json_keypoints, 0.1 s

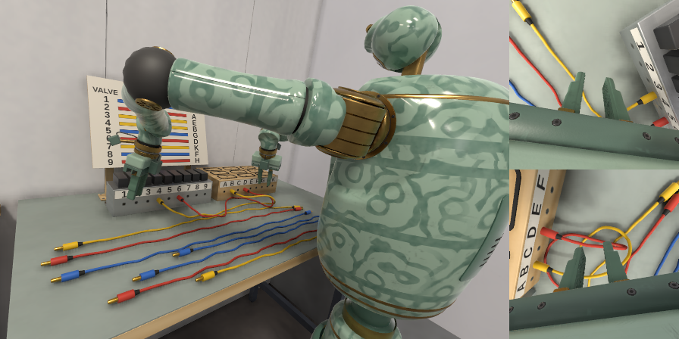R 521 -74 107, 16 -22 -96, -84 -54 -1, 27. L 542 420 106, 14 16 -98, 72 -70 -1, 27. Base. Camera -158 632 378, 71 -67 -23, -65 -74 15
{"right": {"points": [502.1, -47.9, 222.8, 540.4, -61.2, 107.5, 501.2, -86.5, 106.9]}, "left": {"points": [524.8, 400.1, 223.1, 558.5, 403.3, 105.6, 525.0, 435.8, 106.2]}, "base": [0.0, 0.0, 0.000]}

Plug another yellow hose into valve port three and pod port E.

{"right": {"points": [494.7, -62.9, 221.4, 529.2, -82.3, 105.7, 486.4, -100.8, 105.4]}, "left": {"points": [519.3, 419.4, 221.6, 552.4, 428.2, 104.3, 514.9, 455.9, 105.0]}, "base": [0.2, 0.0, 0.000]}
